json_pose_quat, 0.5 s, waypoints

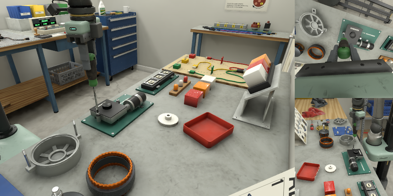R 331 316 226, 0 1 -100, -39 92 1, 31. Base. Camera 784 -43 415, -50 72 -48, 82 57 0
{"arm": {"position": [0.331, 0.316, 0.226], "rotation": [0.000, 0.198, -0.980, -0.003], "gripper": 0.031}, "base": [0.000, 0.000, 0.000]}

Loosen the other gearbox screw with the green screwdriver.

{"arm": {"position": [0.332, 0.314, 0.224], "rotation": [0.000, 0.695, -0.719, -0.003], "gripper": 0.022}}
